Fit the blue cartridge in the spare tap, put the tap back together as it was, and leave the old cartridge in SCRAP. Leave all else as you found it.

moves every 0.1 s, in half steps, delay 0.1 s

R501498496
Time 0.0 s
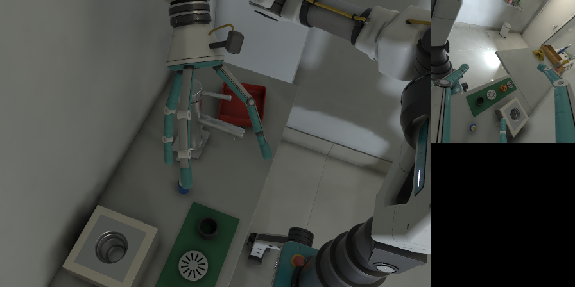C560 R501637322513563424403491476175t500404700i583548700m417548700e539647432

B495500500
B481500500
B466500500
B456500500
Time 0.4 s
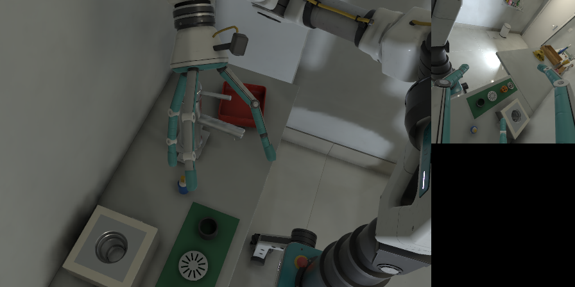C560 R507637320514563424403492476175t500404700i583548700m417548700e546648429

B457500500
B467500501
B485500500
hold
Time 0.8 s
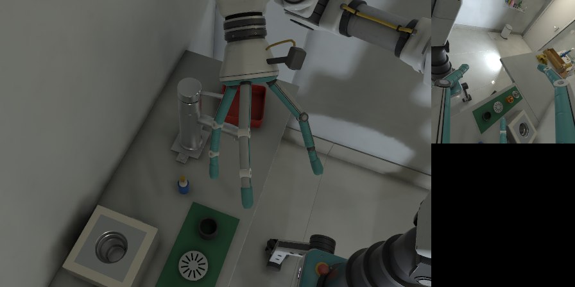C560 R521637315513563424403491476175t500404700i583548700m417548700e559648425

hold
hold
R507496496
hold
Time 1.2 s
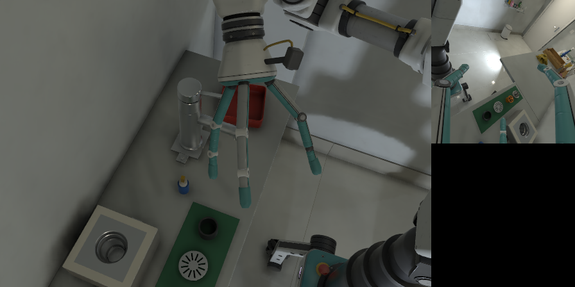C560 R521637316513563424403491476175t500404700i583548700m417548700e558648425

hold
hold
hold
R492496515509506504500t500505500i495497500m505497500
R482494533519512507500t500511500i491495500m509495500
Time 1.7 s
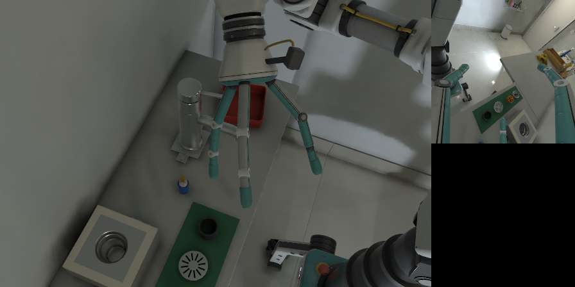C560 R520637317512565425403491477172t500407700i580546700m420546700e558647425

R469492560531522516500t500512500i490494500m510494500
R459490583539528526500t500511500i491495500m510495500
R451490599544526538500t500511500i490495500m510495500
R447490608546518546500t500511500i491495500m509495500
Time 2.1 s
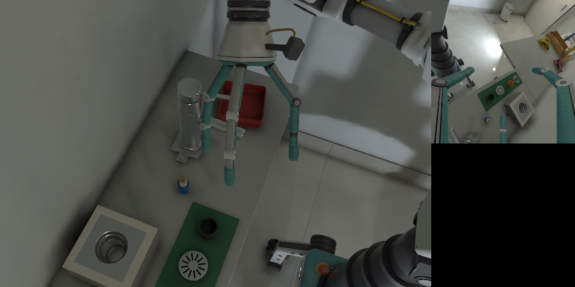C560 R511637332491579440403480488142t500423700i567539700m433539700e561638430

R444494612548502547500t500511500i491495500m509494500
R444498612550484541500t500511500i491494500m509494500e528452528
R444504612554468524500t500511500i491494500m509494500e518422519
R444512610559458504500t500511500i490494500m510495500e504396507
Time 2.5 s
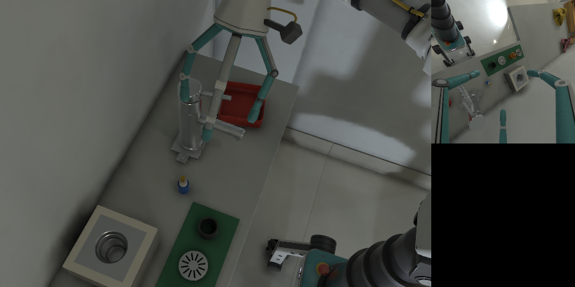C560 R501638353478590463411466471114t500437700i556532700m445532700e565629435

R446520602563456489500t500511500i490495500m510495500e490382491
R453528591561456478500t500511500i490495500m510495500e478378474
R461540575556464475500t500511500i490494500m510494500e477400470
R471552561545472478500t500512500i490494500m510494500e484420473
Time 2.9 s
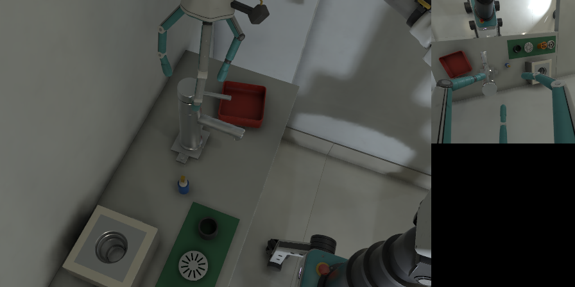C560 R494644370495599491418491443086t500452700i543525700m457525700e562610432

R484568539530482487500t500511500i490494500m510494500e500450492
R492574523t500507499i491495499m509495499e511480505
R500562508t500525494i469482492m531482492e512502509
R502544500t500502500i498499500m502498500e506512508
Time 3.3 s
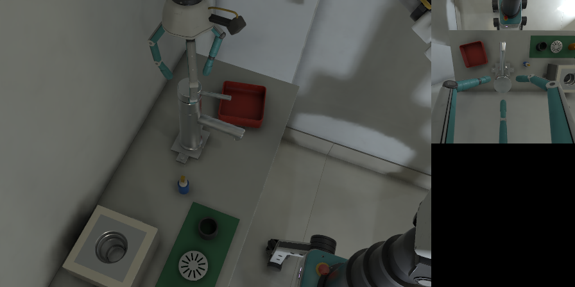C560 R493655374500600500422500438054t500466698i528516698m472517698e562604430

R502524499500500500500t500495501i506503501m494503501
R502520499t500487503i511507503m488507503
Rt500495501i505503501m494504501
Rt500499500m499501500
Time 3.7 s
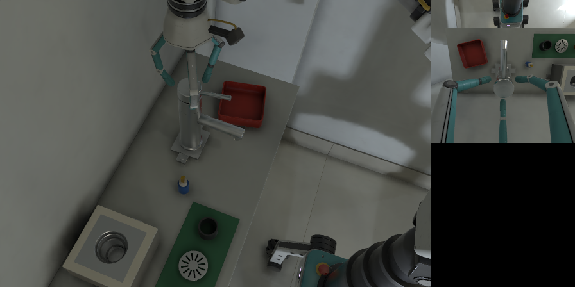C560 R493659375500600500422500438068t500460700i535520700m465520700e563605431

hold
Rt500501500i499500500
R501498496
hold
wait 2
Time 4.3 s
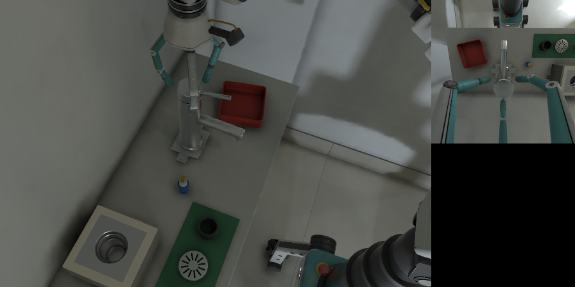C560 R493658375500600500422500438066t500461700i534520700m466520699e562605431

hold
R501496494
R503494495
hold
R503496497
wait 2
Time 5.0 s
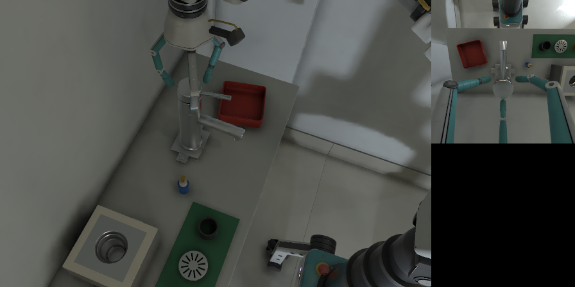C560 R493658374500600500422500438066t500461700i534520700m466520699e562605431

Rt500506500i495497500m505497500
R503496497500502500500t500511500i490494500m509495500
Rt500512500i489494500m510494500
Rt500502500i498498500m502499500
Rt500514496i483490494m518490495
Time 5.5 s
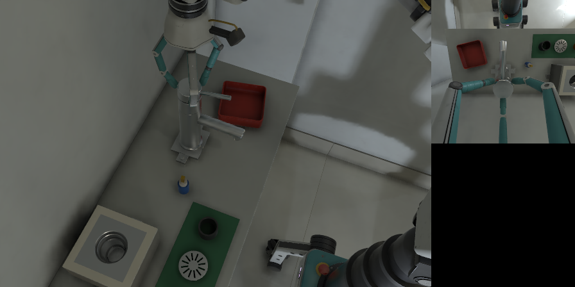C560 R493658374500600500421500438044t500472699i524514699m474515699e562605431

Rt500530489i463479484m538478484
Rt500545480i446469469m556468469
Rt500545480i446469468m557467467
Rt500543481m557468468
Rt500542482
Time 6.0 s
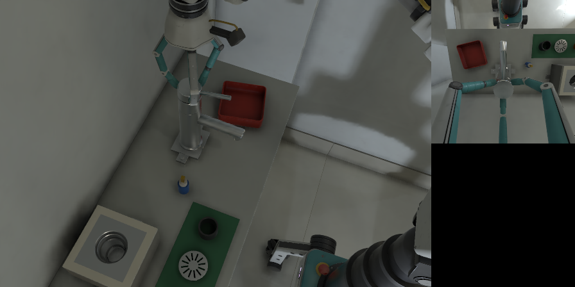C560 R493658374500600500421500438040t500476697i522513698m475514699e563605431

R499492496
R499488496
R499482496
R501474496
R501468494
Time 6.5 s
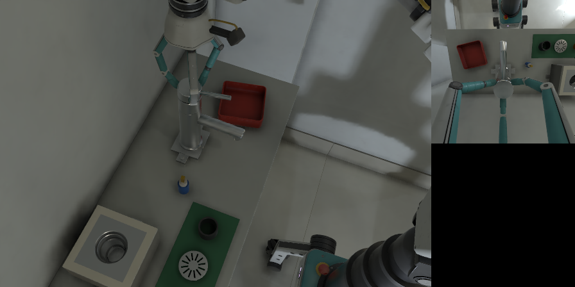C560 R493657374500600500421500438040t500476697i523513698m475515699e563604431

R501474494e503480497
R499480496i445469468m557467467e505476497
R499482496e509470498
R503488497i444469467m559469466e508478500
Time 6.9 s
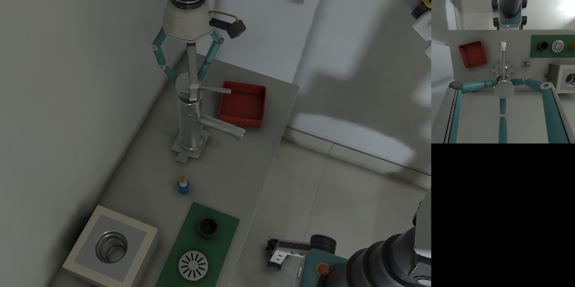C560 R493653374500600500421500438040t500477697i523513698m474514699e563600430

hold
R502496499
hold
hold
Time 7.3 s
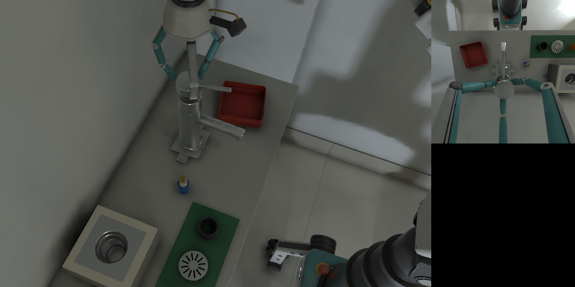C560 R493653374500600500421500438040t500477697i523513698m475515699e563598430

hold
R506484491t500534487i450474474m553473473
R511476482t500529490i455477479m548477478
R525482459t500526492i459480482m544479481
R538500437t500523493i462482484m541481483
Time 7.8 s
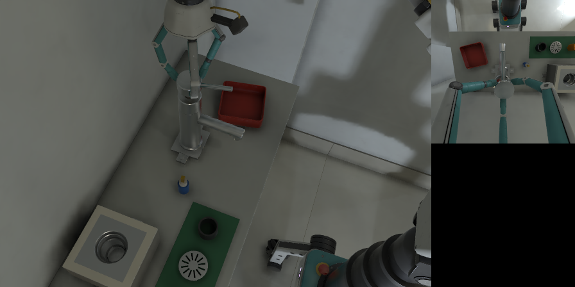C560 R495650371500600500421500438040t500477697i523513699m475515699e563597429

R549528419t500522494i463483485m539482484
R555554410500500502500t500521494i465484486m538483485
R555576410t500520495i466485487m537484486
R552592416498500501500t500519495i466486487m536485486
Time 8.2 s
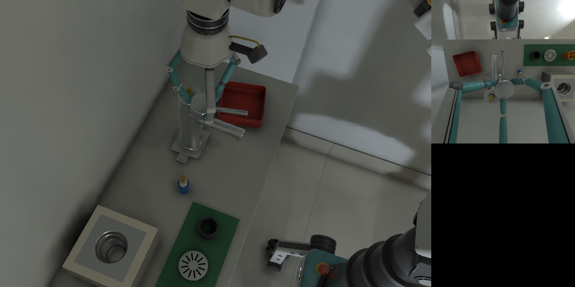C560 R504659357499600500421499438041t500476698i523514699m475515699e561599428

R545604427i467486488m535485487e482542498
R538612437496500501500t500518495i467487488e485548501
R533618448
R529624458
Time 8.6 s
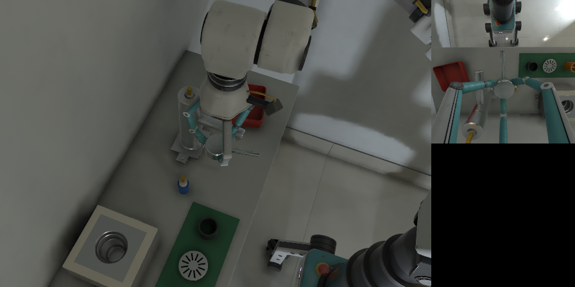C560 R510678347499600499421498438041t500476698i523514699m475515699e557606427

R520626468498500501500m534486487
R516624477
R510608486
R506590491
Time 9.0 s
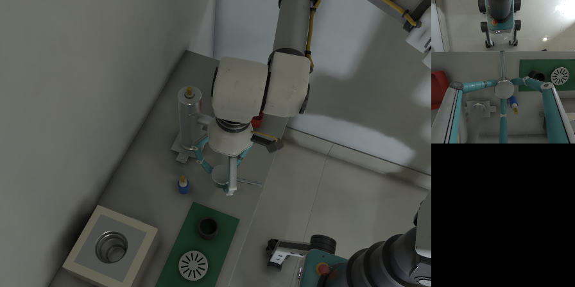C560 R512698344498600498421497439041t500477698i523514699m475516699e555618426

R503562495t500517495i467488488
R503540497500500502500t500512497i475491492m526489492
R502522499t500504499i491497498m509496498
Rt500499500i501500500m499500500
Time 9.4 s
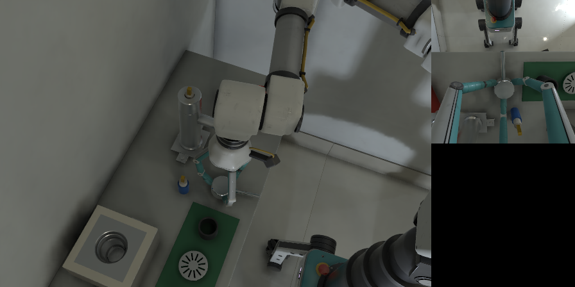C560 R512705343498600498421497439042t500476698i524514699m474516699e555624426

R500504498t500499500i501500500m499501500
Rt500498500i501501500m499501500
Rt500498500i501501500m499501500
Rt500493500i505503500m496503500
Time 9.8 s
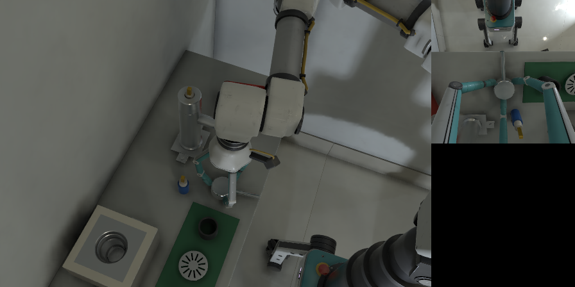C560 R512706343498600498421497439047t500473698i526516699m472517699e555624426

Rt500491501i506503500m495503500
Rt500492501m496501500
Rm499499500
R500486498t500495501i503502501m498500501e501486502
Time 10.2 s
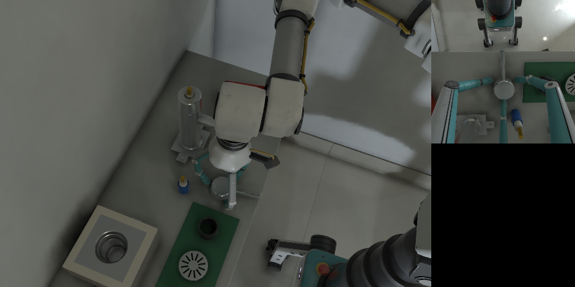C560 R512706343498600498421497439060t500464699i531518699m468519699e555624426

R500466498
R500438498500504500500m498501500
R500410500500510500500i501500500
R497386505500520498500
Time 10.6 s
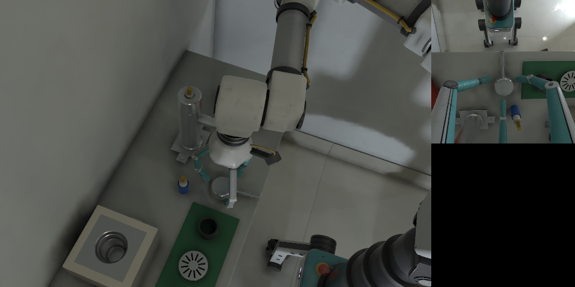C560 R512696344497600497419496441066t500461700i534520700m466520699e555619426

R493372513500532498500
R486364523500540498500e519424505
R479364534500548498500e525420506
R472366547501552496500
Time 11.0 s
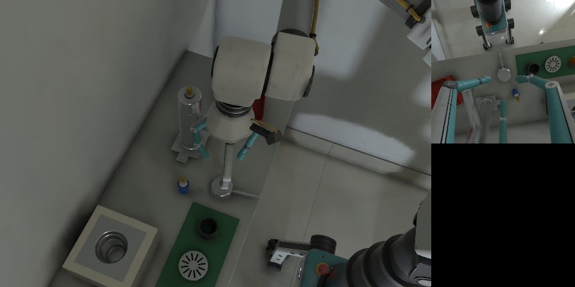C560 R509674348498600498408497461066t500461700i534520700m466520699e558607427

R465374557501556496500
R457382568501556496500
R451394581502556499500
R448414588502552499500
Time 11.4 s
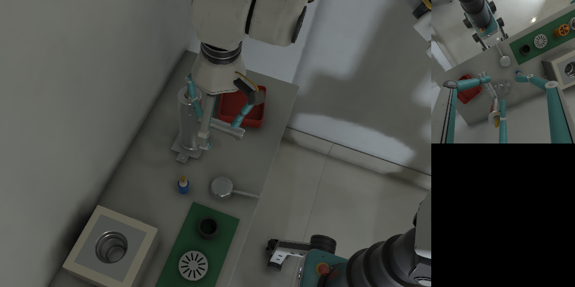C560 R503658358499600499401499488066t500461700i534520700m466520699e562597428

R445440591502546499500
R452476579502538499500
R463516559502530499500e510508511
R479552534502524500500
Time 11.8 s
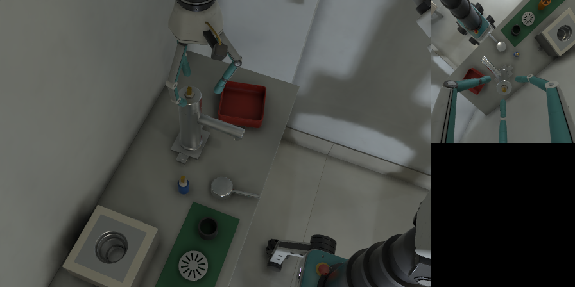C560 R495652372500600499401500512066t500461700i534520700m466520699e564595429

R490578514502518500500
R499580504502512500500
R500564498
R501538496
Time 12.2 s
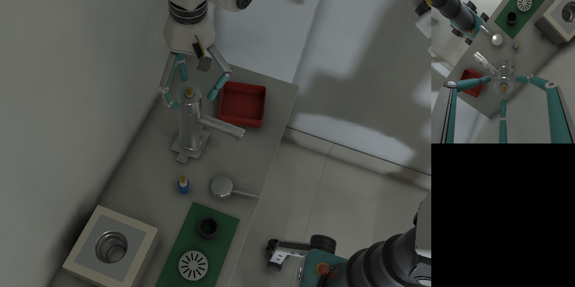C560 R493664374500600500402500520066t500461700i534520700m466520699e564601431

R501520496
Rt500506500i495497500m505497500
Rt500511500i490494500m510495500
Rt500512500i489494500m510494500
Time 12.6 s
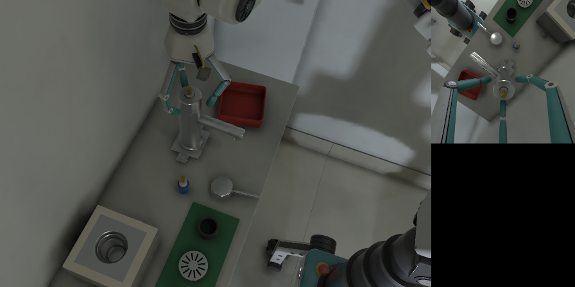C560 R493667374500600500402500520051t500469700i528516700m472516699e564602431

Rt500502500i498499500m502499500
Rt500514496i482490494m517490495
Rt500529490i463479484m536479485
Rt500543481i446469470m553470471
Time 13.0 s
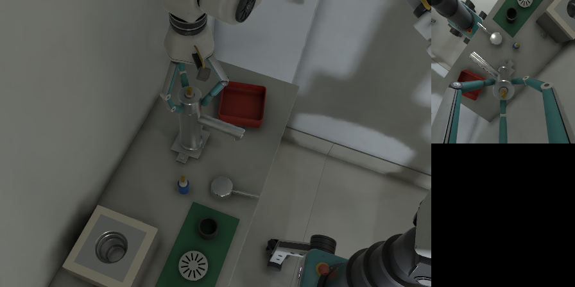C560 R493667374500600500402500520042t500474698i524514699m476514699e564602431

R502498499t500544481i444468468m555469469
Rt500542482i445469469
Ri444468468m555468469
hold
Ri444469468m554469469
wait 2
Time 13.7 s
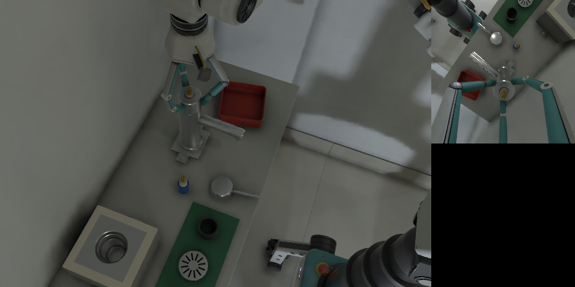C560 R493667374500600500402500520040t500476697i524514699m476514698e564602432

R500490498
R500484498
R500478498
R501476496
R501478496
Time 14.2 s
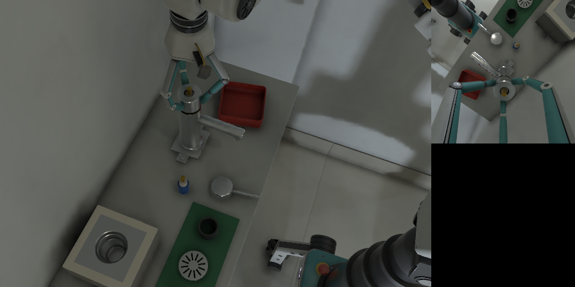C560 R493665374500600500402500520040t500476697i524514699m476514698e564601431

R501478496
R500482498t500540483i443469467m555469468
R500484498
hold
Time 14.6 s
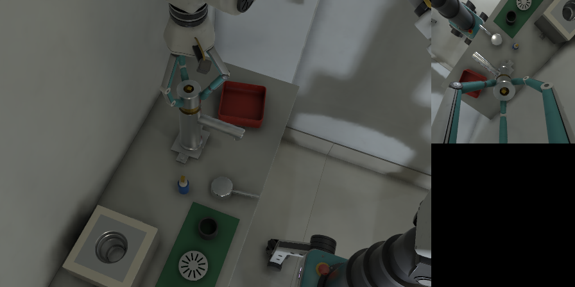C560 R493662374500600500402500520040t500476697i524514699m476514698e564600431

Ri442468466m556469467
hold
hold
R503476497t500535487i449473474m550473475
R503456497t500530490i454476478m545476479
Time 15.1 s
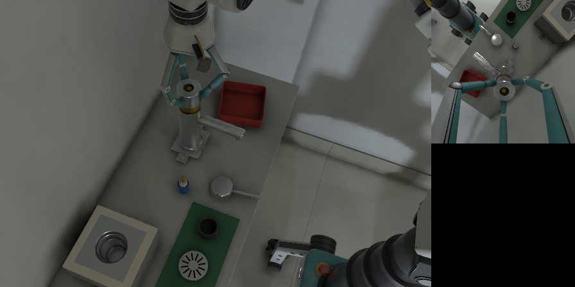C560 R493661374500600500402500520040t500476697i524514699m476514698e564600431

R502434499t500527491i458478481m541478481e504470493
R503426503500502500500t500524493i460480483m538480484e504464491
R504434524500508500500t500522494i462481485m536481485
R508456549500516500500t500521494i464482486m535482486
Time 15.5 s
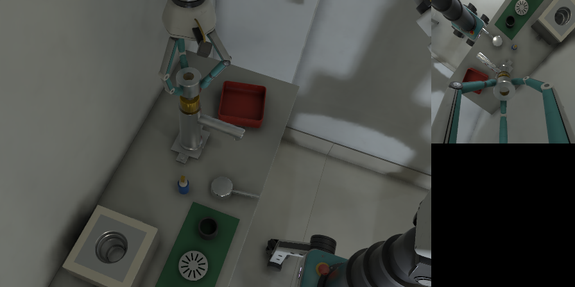C560 R493650375500600500402500522041t500476697i524514699m476514699e565594430

R513494581500526500500t500521494i465483486m534483486
R517530599500536500500t500521494i466483487m533484487
R516568601500544500500t500520494i466484487
R515594588502550500500e549546543
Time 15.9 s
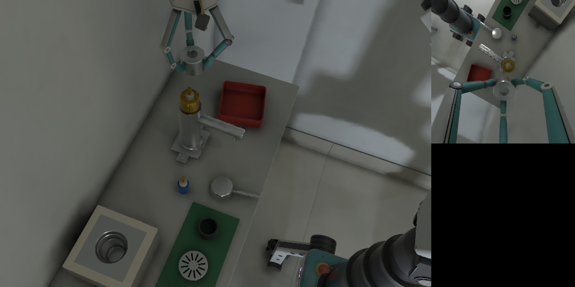C560 R496655392500600500409500542041t500476698i524515699m476514699e573597436

R511614571502554500500t500519495i467484488m532484488
R509622554502556500500m532485488
R506628541500556500500
R505632530500554500500
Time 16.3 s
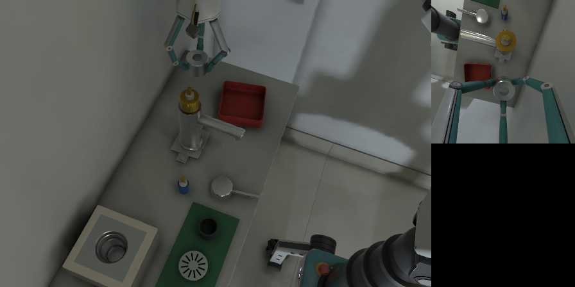C560 R497673401500600500424500565041t500475698i524514699m476514699e579606441

R505634520502550500500e515556516
R505630514501544502500e508552510
R503614505501534502500e506546508
R502594500500526502500e503542505
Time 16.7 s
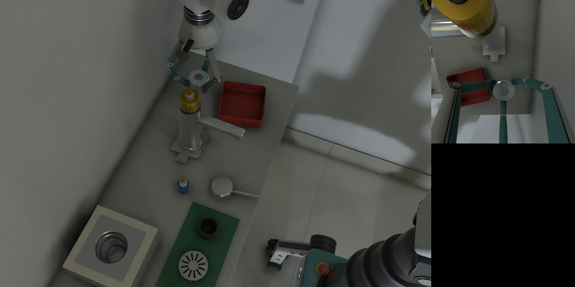C560 R497696404500600500445500584041t500475698i524514699m476514699e580615443

R502568499e501528502
R502544499t500514497i475488492m524489492e498518500
R500522498t500505499i491496498m508496498e498514500
R501512496t500499500i501500500m499500500e498510500
